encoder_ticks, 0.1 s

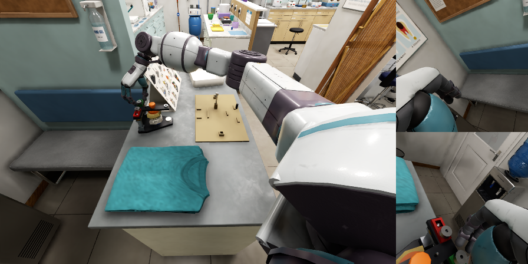R joints 101 48 -75 66 115 -78 -69, 828 -329 145, 1 0 -100, 12 99 0, 33, tips 21 31 153, 34 85 154, 9 85 154. L joints 106 39 -45 106 61 -111 48, 722 175 466, 1 0 -100, -100 0 -1, 119, tips 22 14 152, 30 -130 154, 6 -130 154. Torso joints 486. Base. Head -47 45. Camera 168 -59 572, 48 -51 -71, -73 -68 0
3195,2590,1194,2796,3354,1163,1260,33,21,31,153,34,85,154,9,85,154,3254,2486,1537,3253,2737,791,2600,119,22,14,152,30,-130,154,6,-130,154,486,0,0,2048,1515,2565

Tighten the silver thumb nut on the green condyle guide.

3196,2585,1193,2789,3354,1151,1252,33,21,31,153,34,85,154,9,86,154,3254,2486,1537,3253,2737,791,2600,119,22,14,152,30,-130,154,6,-130,154,486,0,0,2048,1515,2565
